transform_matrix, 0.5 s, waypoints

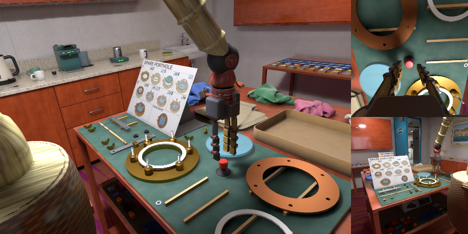R 583 -157 92, 0 0 -100, -100 0 0, 45. Base. Camera 109 -586 487, 53 75 -40, 79 -61 -8
matrix: 0.001 -1.000 0.004 0.583 -1.000 -0.001 -0.001 -0.157 0.001 -0.004 -1.000 0.092; gripper: 0.045
base: 0.000 0.000 0.000

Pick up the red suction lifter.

matrix: 0.001 -1.000 0.003 0.583 -1.000 -0.001 -0.001 -0.157 0.001 -0.003 -1.000 0.071
